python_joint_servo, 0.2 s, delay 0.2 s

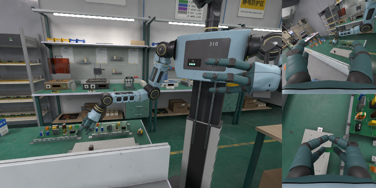R joints 1 12 25 86 8 -55 95, 491 -505 99, 53 -30 -80, -49 -87 0, 0, tips 19 -7 128, 19 6 128, -19 18 130, -19 -17 131. L joints 8 49 -8 120 128 -61 0, 404 100 453, 6 -100 -7, -90 -2 -43, 112, tips 19 66 131, 19 -66 131, -19 -66 131, -19 66 131. Torso joints 867. Base. Camera 826 175 500, -76 -60 -25, -62 78 2
right.servo_j([0.011, 0.218, 0.432, 1.509, 0.138, -0.960, 1.658])
right.gripper.move(0.000)
right.move_thumb(0.019, -0.007, 0.128)
right.move_index(0.019, 0.006, 0.128)
right.move_middle(-0.019, 0.018, 0.130)
right.move_ring(-0.019, -0.017, 0.131)
left.servo_j([0.138, 0.862, -0.143, 2.091, 2.231, -1.070, 0.000])
left.gripper.move(0.112)
left.move_thumb(0.019, 0.066, 0.131)
left.move_index(0.019, -0.066, 0.131)
left.move_middle(-0.019, -0.066, 0.131)
left.move_ring(-0.019, 0.066, 0.131)
torso.move(0.867)
base.move(0.000, 0.000, 0.000)

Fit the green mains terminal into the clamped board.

right.servo_j([-0.338, 0.349, 0.522, 1.728, 0.672, -0.961, 1.216])
right.gripper.move(0.005)
right.move_thumb(0.019, -0.009, 0.129)
right.move_index(0.019, 0.009, 0.128)
right.move_middle(-0.019, 0.013, 0.129)
right.move_ring(-0.019, -0.011, 0.129)
left.servo_j([0.141, 0.862, -0.145, 2.089, 2.230, -1.069, 0.000])
